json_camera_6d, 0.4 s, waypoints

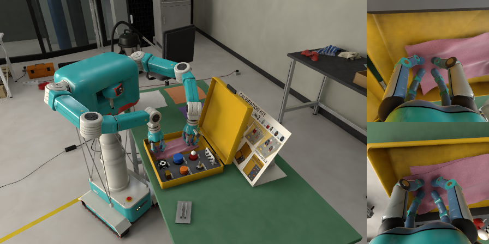R -133 142 1457, 9 81 57, 89 20 -42, 23, tips 0 -18 124, 18 0 123, 0 18 123, -18 0 123. L 37 111 1497, -8 84 54, -45 45 -77, 22, tips 0 18 123, 18 0 123, 0 -18 123, -18 0 123. Base. Camera 952, -1 -83 -56
{"right": {"position": [-0.133, 0.142, 1.457], "rotation": [0.452, -0.545, 0.706, 0.888, 0.199, -0.415], "gripper": 0.023, "thumb": [0.000, -0.018, 0.124], "index": [0.018, 0.000, 0.123], "middle": [0.000, 0.018, 0.123], "ring": [-0.018, 0.000, 0.123]}, "left": {"position": [0.037, 0.111, 1.497], "rotation": [0.892, 0.301, -0.338, -0.445, 0.453, -0.772], "gripper": 0.022, "thumb": [0.000, 0.018, 0.123], "index": [0.018, 0.000, 0.123], "middle": [0.000, -0.018, 0.123], "ring": [-0.018, 0.000, 0.123]}, "base": [0.000, 0.000, 0.000]}

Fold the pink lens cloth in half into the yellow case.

{"right": {"position": [-0.131, 0.140, 1.461], "rotation": [0.503, -0.530, 0.682, 0.860, 0.229, -0.456], "gripper": 0.024, "thumb": [0.000, -0.019, 0.123], "index": [0.018, 0.000, 0.123], "middle": [0.000, 0.019, 0.123], "ring": [-0.018, 0.000, 0.123]}, "left": {"position": [0.041, 0.115, 1.493], "rotation": [0.865, 0.331, -0.378, -0.496, 0.440, -0.749], "gripper": 0.023, "thumb": [0.000, 0.018, 0.124], "index": [0.018, 0.000, 0.123], "middle": [0.000, -0.018, 0.124], "ring": [-0.019, 0.000, 0.123]}, "base": [0.000, 0.000, 0.000]}
